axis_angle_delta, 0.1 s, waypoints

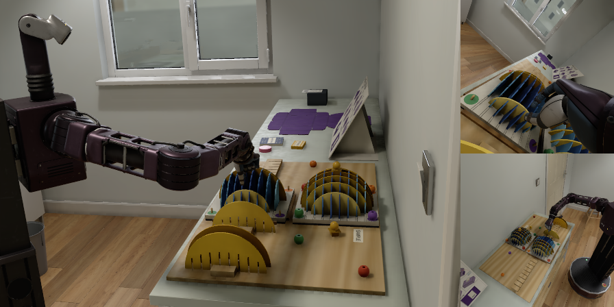R 528 -211 150, 17 15 -98, 70 68 22, 3, tips 18 26 105, 18 51 105, 5 33 54, -8 32 49, -18 32 46. Base. Camera -277 -1426 683, 51 81 -30, 84 -54 -6

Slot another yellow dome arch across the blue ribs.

position: -3.4 -4.0 -2.1; rotation: -0.67 0.75 0.00 10.7; gripper: 0.3; thumb: 0.0 0.0 0.0; index: 0.0 0.0 0.0; middle: 0.0 0.0 0.0; ring: 0.0 0.0 0.0; little: 0.0 0.0 0.0
base: 0.0 0.0 0.0
